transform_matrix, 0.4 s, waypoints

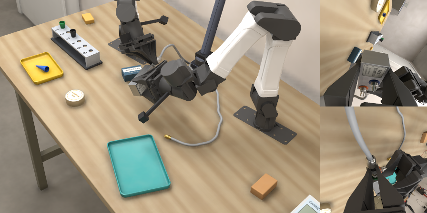R 195 -52 138, 13 56 -82, -13 83 54, 11. L 296 -24 110, -8 -95 -30, 21 -31 93, 45. Camera 1099 814 1013, -56 -52 -65, -68 73 1
right matrix: -0.984 -0.128 0.128 0.195 -0.036 0.830 0.557 -0.052 -0.177 0.543 -0.821 0.138; gripper: 0.011
left matrix: 0.975 0.206 -0.081 0.296 -0.014 -0.306 -0.952 -0.024 -0.221 0.930 -0.295 0.110; gripper: 0.045

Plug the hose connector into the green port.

right matrix: -0.983 -0.124 0.135 0.199 -0.028 0.832 0.554 -0.050 -0.181 0.541 -0.821 0.137; gripper: 0.001
left matrix: 0.974 0.210 -0.078 0.297 -0.010 -0.307 -0.952 -0.023 -0.224 0.928 -0.297 0.109; gripper: 0.035
